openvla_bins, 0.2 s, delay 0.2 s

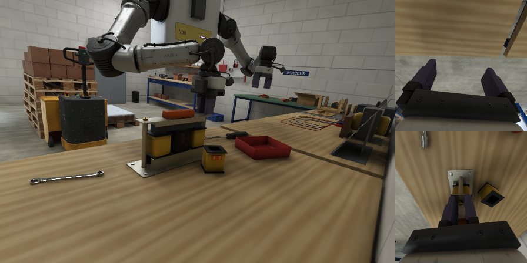R 25 -69 633, -10 96 27, 79 24 -56, 17. L 358 -255 1109, -10 96 27, -81 8 -58, 94. Base. Camera 252, 10 -96 -27

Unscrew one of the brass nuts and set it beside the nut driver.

128 128 128 128 128 128 0 128 128 128 128 128 128 255 128 128 128
